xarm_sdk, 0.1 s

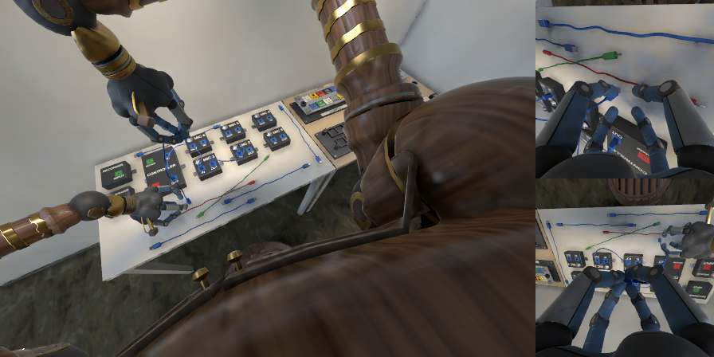R 514 31 380, 0 -17 -99, 71 70 -12, 12, tips 0 -13 177, 17 -4 178, -5 18 179, -11 0 176. L 490 189 44, 10 -49 -86, -77 51 -38, 44, tips 0 32 179, 32 0 179, 0 -31 179, -32 0 179. Base. Camera 94 -27 756, 42 -22 -88, -46 -89 0
right.set_servo_cartesian([513.5, 31.4, 379.8, -173.0, 6.6, 135.3])
right.set_gripper_position(52)
right.move_thumb(0.0, -13.2, 176.7)
right.move_index(17.4, -4.1, 178.4)
right.move_middle(-4.6, 18.2, 178.9)
right.move_ring(-11.0, 0.3, 175.6)
left.set_servo_cartesian([489.5, 189.4, 43.6, -156.0, -19.1, -132.1])
left.set_gripper_position(190)
left.move_thumb(0.0, 31.8, 179.2)
left.move_index(31.8, 0.1, 178.8)
left.move_middle(0.0, -31.5, 178.7)
left.move_ring(-31.7, -0.2, 178.6)
base.move(0.0, 0.0, 0.0)

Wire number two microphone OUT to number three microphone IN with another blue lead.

right.set_servo_cartesian([513.5, 31.7, 380.2, -173.1, 6.6, 135.3])
right.set_gripper_position(1)
right.move_thumb(0.0, -12.7, 176.2)
right.move_index(10.0, 0.3, 174.9)
right.move_middle(-0.2, 11.2, 174.6)
right.move_ring(-10.4, 0.2, 175.3)
left.set_servo_cartesian([490.2, 178.5, 39.7, -156.2, -18.8, -131.5])
left.set_gripper_position(189)
left.move_index(31.9, 0.1, 178.8)
left.move_middle(0.0, -31.6, 178.7)
left.move_ring(-31.8, -0.2, 178.5)
base.move(0.2, 0.0, 0.0)
